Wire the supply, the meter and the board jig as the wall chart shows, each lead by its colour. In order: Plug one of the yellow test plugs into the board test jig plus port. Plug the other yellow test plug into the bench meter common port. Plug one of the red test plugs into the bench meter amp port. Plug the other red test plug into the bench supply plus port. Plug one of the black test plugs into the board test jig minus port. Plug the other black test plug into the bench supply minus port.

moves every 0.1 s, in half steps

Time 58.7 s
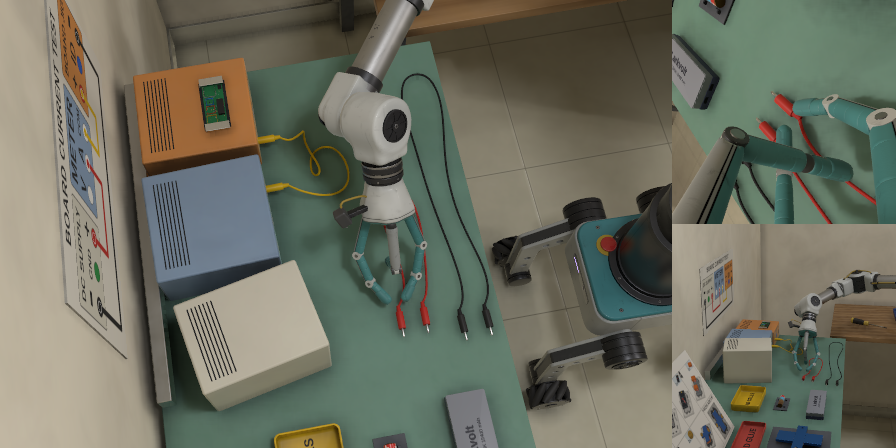C569 R517829345511573432489569572044t500553655i514508700m487508700e547765475

R512532466
R508528477
R507524488
hold
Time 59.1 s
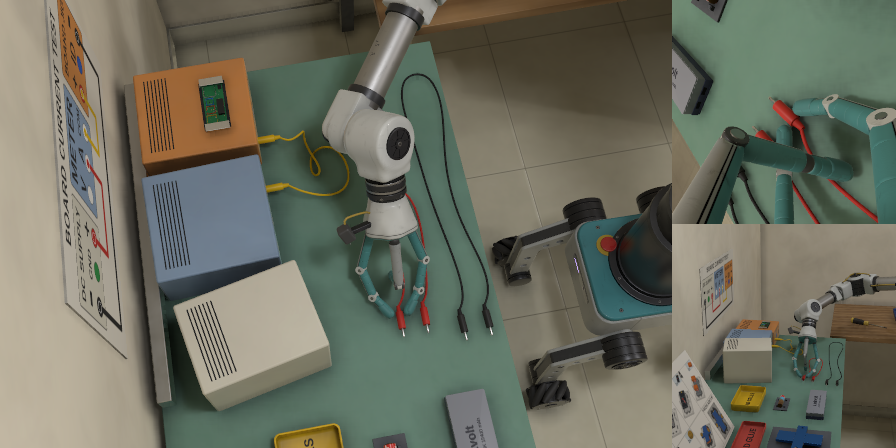C569 R518834342510573432489569572044t500553655i514508700m487508700e546768472

R503506497
hold
hold
Ri499499500
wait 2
R501500498
Ri501501500m500501500
hold
Rm500502500
Ri502502501m500503501
hold
R503498499i503503502m500504501
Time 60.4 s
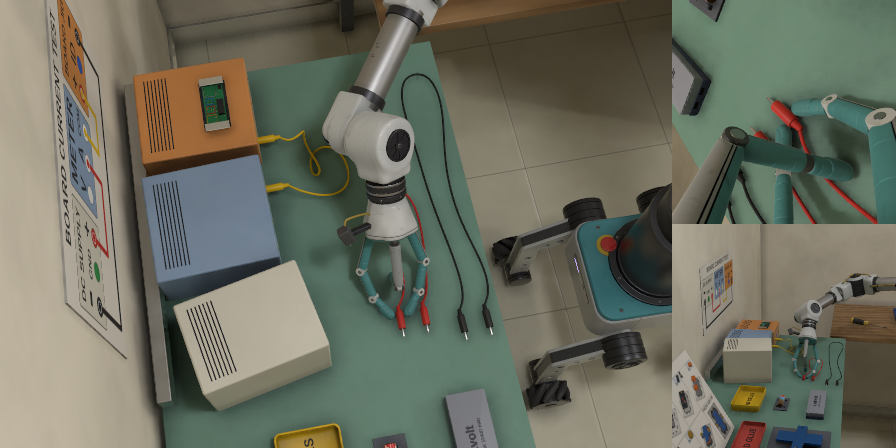C569 R518835341510573432489569572043t500553655i513507699m487507700e546769471

R503496499
Rm500504500
hold
R501500498i501502499m499502500
hold
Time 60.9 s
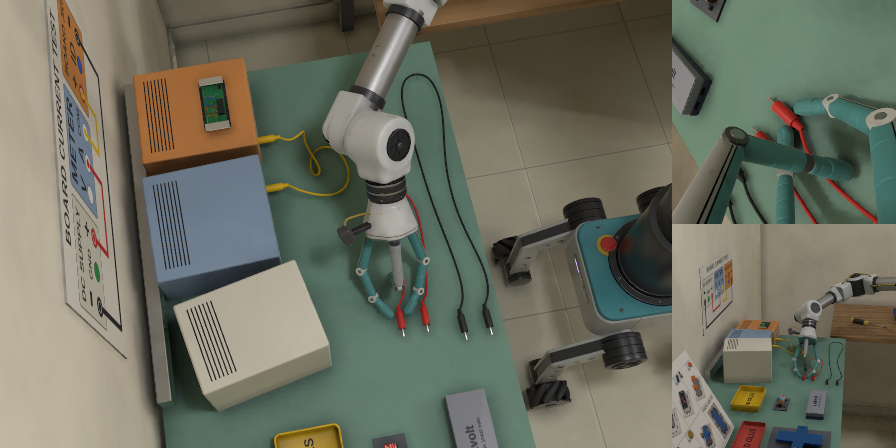C569 R518834341510573432489569572045t500553655i514508700m487509699e546769471

hold
R503500499i498498500m500497500
Ri497497501m500496501
Ri496496501m500496501
Ri497498500m505497500
